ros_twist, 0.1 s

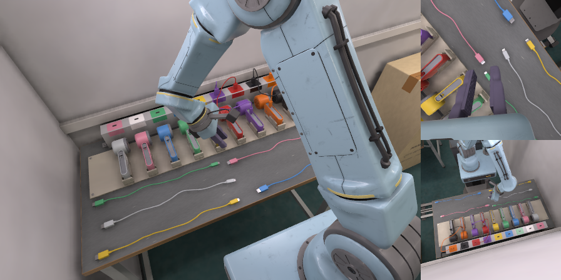R 429 106 151, -24 -47 -85, -89 46 -1, 22. Base. Camera 18 260 640, 65 -19 -73, -36 -93 -8

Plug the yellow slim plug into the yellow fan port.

twist: {linear: {x: -0.187, y: 0.063, z: -0.072}, angular: {x: -0.58, y: 0.22, z: 0.73}}
gripper: {position: 0.022}
cmd_vel: {linear: {x: 0.000, y: 0.000}, angular: {z: 0.00}}
